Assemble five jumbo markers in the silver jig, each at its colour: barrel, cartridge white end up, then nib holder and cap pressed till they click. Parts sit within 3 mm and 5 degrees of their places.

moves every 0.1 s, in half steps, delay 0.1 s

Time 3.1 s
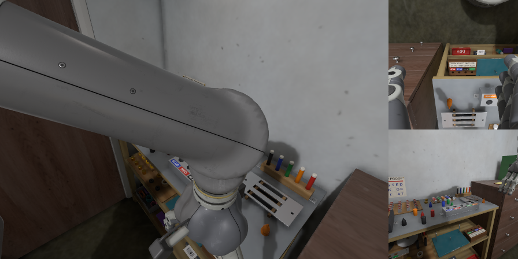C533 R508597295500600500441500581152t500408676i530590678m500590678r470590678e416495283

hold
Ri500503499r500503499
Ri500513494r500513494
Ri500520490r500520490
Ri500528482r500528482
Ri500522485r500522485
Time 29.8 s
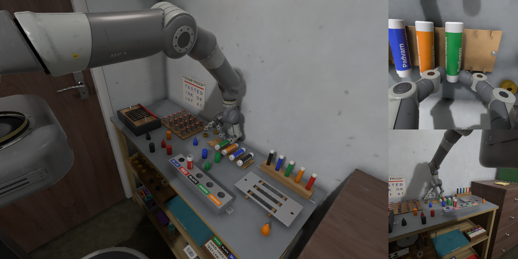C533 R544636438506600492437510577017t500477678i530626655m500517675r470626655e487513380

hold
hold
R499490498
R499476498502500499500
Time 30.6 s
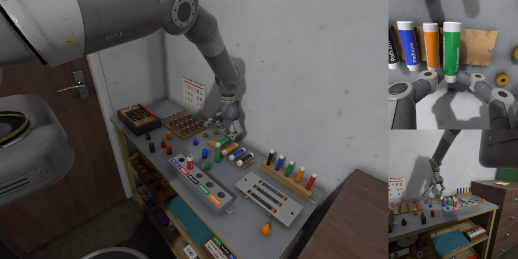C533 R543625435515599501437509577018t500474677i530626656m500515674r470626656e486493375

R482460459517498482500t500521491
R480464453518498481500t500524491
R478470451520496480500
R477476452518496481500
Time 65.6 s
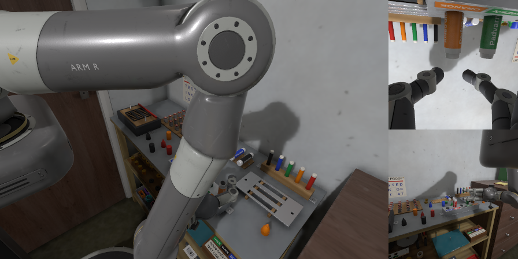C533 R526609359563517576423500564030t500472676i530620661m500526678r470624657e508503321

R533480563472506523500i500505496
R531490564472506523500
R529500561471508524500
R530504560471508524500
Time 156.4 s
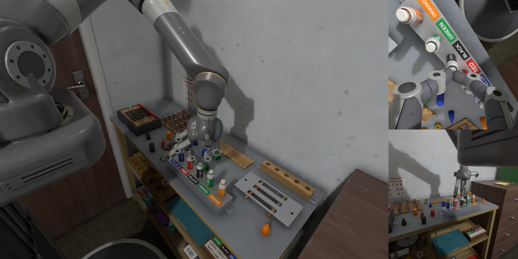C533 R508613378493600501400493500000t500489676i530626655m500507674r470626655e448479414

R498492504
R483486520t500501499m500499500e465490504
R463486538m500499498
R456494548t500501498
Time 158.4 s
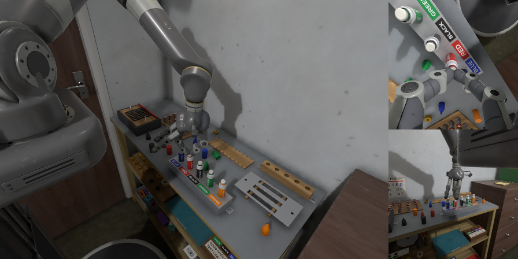C533 R498612389493600500400493500000t500488678i530626655m500508679r470626655e435475415

R469488538t500501494m500499497
R460496547t500502496
R464506545m500498498
R480518527t500502500
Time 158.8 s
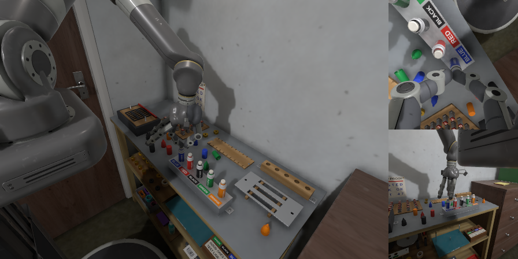C533 R491611398493600500400493500000t500488675i530626655m500508676r470626655e426473414

R494526509
R502526499
R499526498t500502500m500496499
R499528498t500502500m500493498
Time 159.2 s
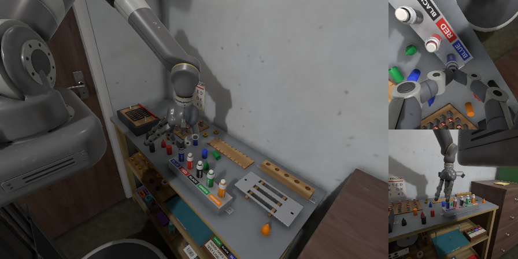C533 R490613399493600501400493500000t500489674i530626655m500510675r470626655e427475415

R499530498t500502501m500490498
R497532500m500489499
Rt500502502m500490500
Rt500502503m500491501
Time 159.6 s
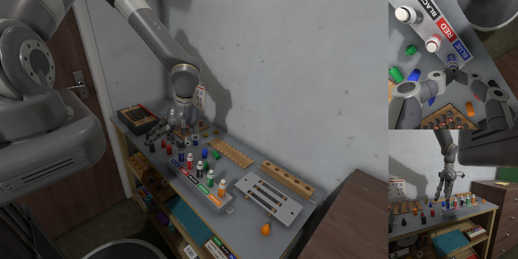C533 R490613399493600501400493500000t500489675i530626655m500510676r470626655e427474415

hold
R497530500t500500499m500497499e501526512
R496512498t500500499m500499499
R497490500t500499499m500500499
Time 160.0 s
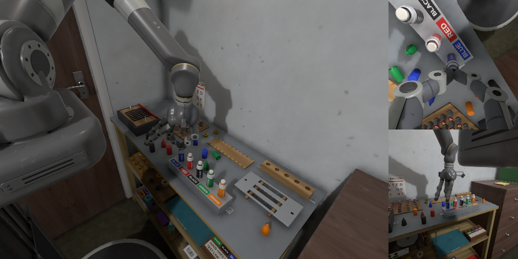C533 R490613399493600500400493500000t500489675i530626655m500510676r470626655e426475415

R504478509500496500500t500497500m500502500
R510478523500490500500t500492500m500506500
R519492548499484498500t500485500i500499501m500514501r500499501
R527508570499478498500
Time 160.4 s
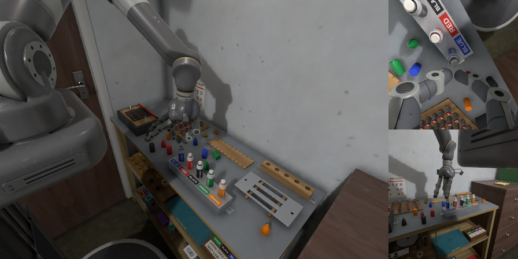C533 R492609405493600500400493493009t500483675i530626655m500515676r470626655e424473414

R531522582502470499500t500490501e507540522
R533530583502468499500i500499501m500504501r500499501
R533538583500468497500
R533542580500468497500
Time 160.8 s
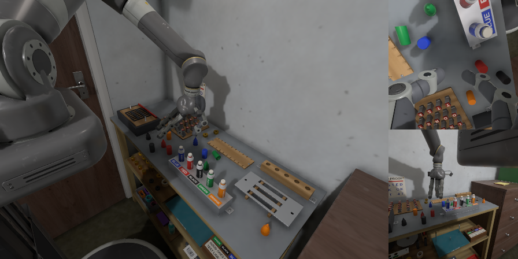C533 R499615424495600498405494470028t500474676i530625656m500525678r470625656e427484419

R528544574502470499500
R526542561503476498500
R516536541503484498500
R508528521502490499500
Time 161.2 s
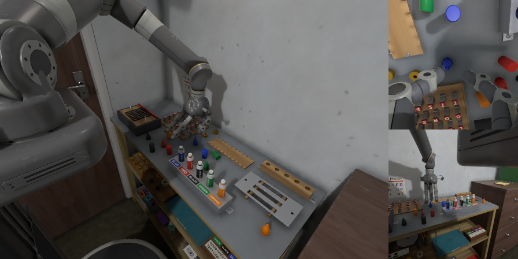C533 R504625437496600497412495452028t500473676i530625657m500525678r470625657e432494422

R504516509
hold
R500500500502500499500
hold
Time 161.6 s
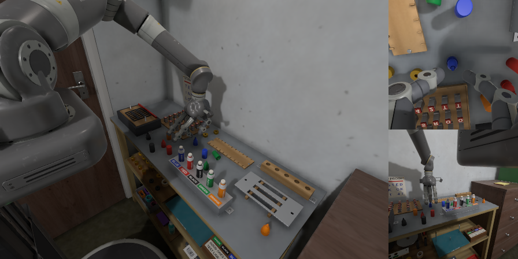C533 R505627438496600497413495451028t500473676i530625657m500525678r470625657e432496423

R500502500
R500512500
R499524498
R499530498
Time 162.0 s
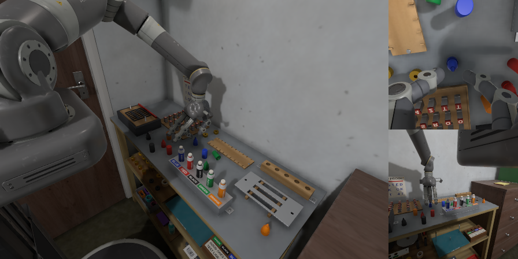C533 R505629438496600498413495450028t500473676i530625657m500525678r470625657e433498423

R500530500
R500524500
R500518500
hold
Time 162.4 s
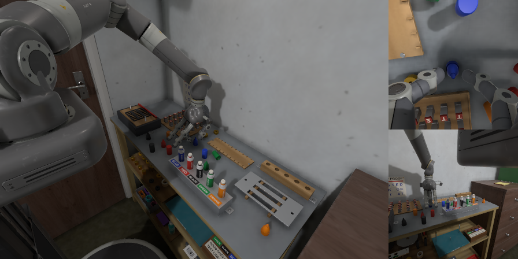C533 R505635438496600497413495450028t500473676i530625657m500525678r470625657e434501424

R500502500
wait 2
Rt500505500m500495500
hold
Rt500505500
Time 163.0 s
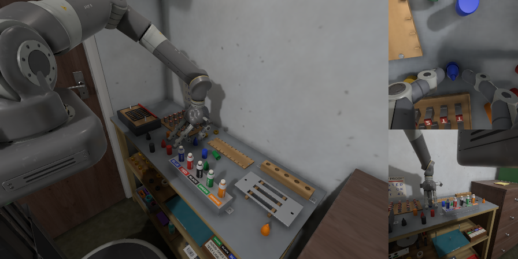C533 R505635439496600498413496450025t500475676i530625657m500523678r470625657e434502424

Rt500505500m500495500
Rt500505500m500495500
Rt500505500
Rt500502499i500499501m500496499r500499501
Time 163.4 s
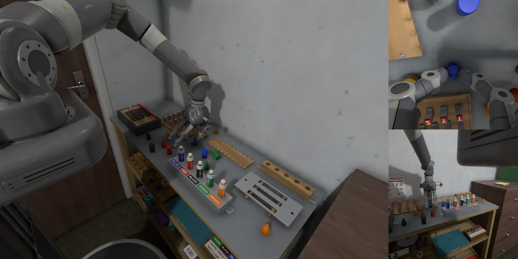C533 R505635439496600498413496450016t500480676i530625657m500519678r470625657e434502424

Rt500506497i500494505m500490496r500496504
Rt500510495i500493506m500483492r500493506
Rt500511495i500493506m500483492r500492507
R500492497t500511496i500492506m500482493r500490508
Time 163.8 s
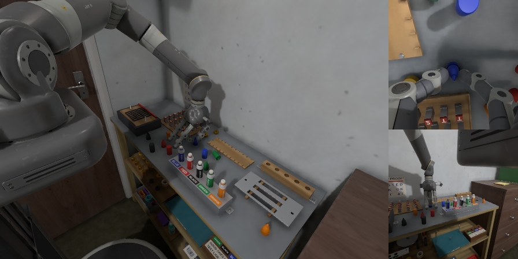C533 R505635439496600498413496450014t500481676i530621660m500518678r470621660e434502424

R500478497t500511496i500492506m500483494r500492506
R494462489t500510497i500492506m500486495e486474495
R488448474t500508497i500492505m500488495r500497502e477460492
R483440458i500493505e473446488
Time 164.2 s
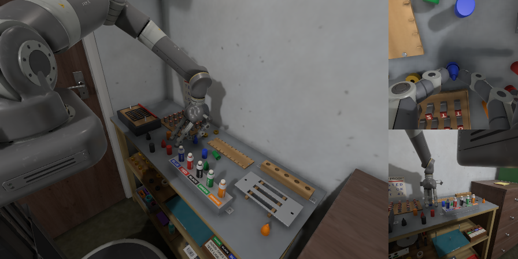C533 R504629437496600498413496450013t500481676i530611668m500517678r470610669e431495423

R478438441e472440483
R477440432i500496502
R473442430i500500499
R472448426
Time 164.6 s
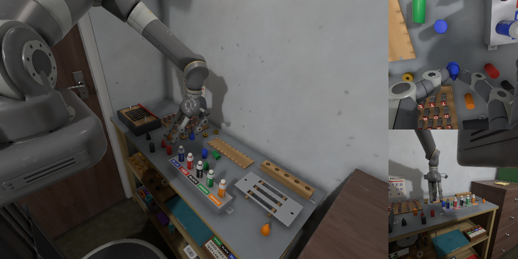C533 R499615424497600498413496450013t500481676i530604672m500518678r470610669e425481418

R469452423i500498501r500499500
R472458426
R474468429e480466480
R477482442r500496502e486480488
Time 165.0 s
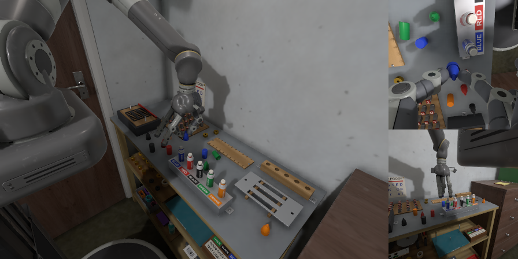C533 R493606409497600498413496450013t500481676i530603672m500518678r470609669e421472413

R486500461r500494503e496494495
R494508479e503502500
R498504491r500496502e501502502
R499500498
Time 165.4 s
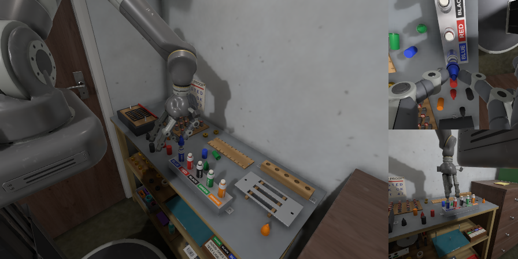C533 R490605399496600498413496450013t500481676i530602673m500518678r470603672e420469412

hold
hold
R501508502i500503498r500503499
R501516502i500507496r500506497
